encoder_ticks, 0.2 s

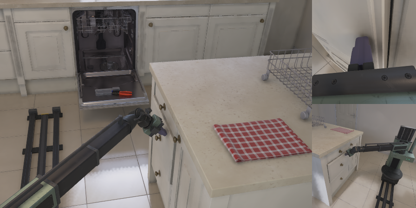R joints 46 207 206 -40 -57 -32, 607 -730 236, -2 -77 -64, -2 -64 77, 0. Torso joints 357. Base. Camera -661 -299 1274, 80 -24 -55, -26 -97 5
2577,207,206,1590,1398,1678,0,357,0,0,2048

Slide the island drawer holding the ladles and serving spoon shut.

2582,210,210,1591,1400,1675,0,357,0,0,2048
